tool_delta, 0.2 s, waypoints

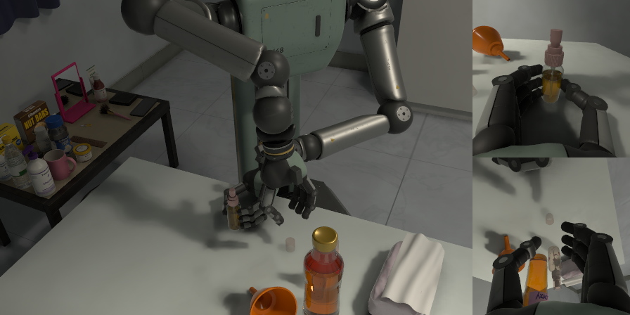R 64 724 783, 11 99 -10, 84 -5 54, 32, tips 0 -26 144, 23 24 146, 0 25 147, -23 24 146. L -51 795 866, -56 12 -82, -82 1 57, 26, tips 0 23 144, 23 -21 146, 0 -21 146, -23 -21 146. Camera 1551, -4 59 81, 100 6 0

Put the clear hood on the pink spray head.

R501501527500496470501t500499500i500500500m500500500r500500500 L500500500500500500485t500472487i500516494m500515494r500515494
